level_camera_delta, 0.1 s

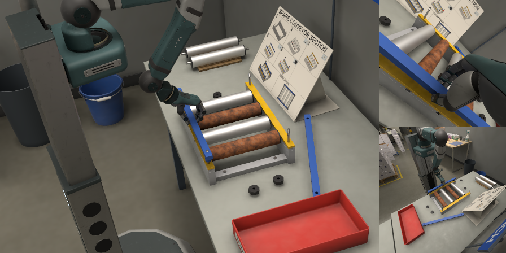R -123 1097 1481, 3 100 1, 97 -3 25, 16, tips 16 31 124, 24 62 125, 8 62 125. Base. Camera 1220, -7 60 79, 99 12 0

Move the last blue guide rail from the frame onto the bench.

R499481501500500500485t503529488i497483494m498484493 B500500500
